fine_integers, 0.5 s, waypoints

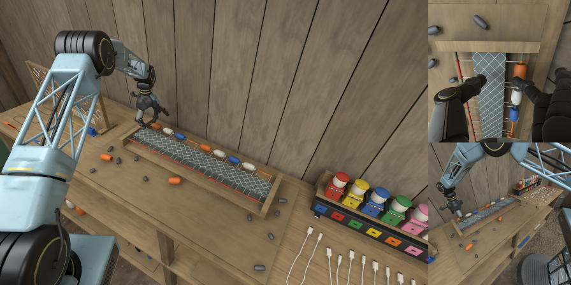R 912 -18 123, -2 2 -100, 86 -52 -3, 54, tips 0 -40 175, 30 115 165, 0 37 178, -30 118 163. Base. Camera -111 -324 878, 76 -4 -65, 1 -100 7
91153,-1831,12324,-27131,-15307,120,5407,0,-4009,17536,3034,11496,16482,0,3729,17811,-3034,11769,16280,0,0,0

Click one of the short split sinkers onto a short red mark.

82307,5109,12452,-30243,-7193,147,6063,0,-4241,17625,3034,12398,15735,0,4066,17829,-3034,12356,15779,1,0,-4
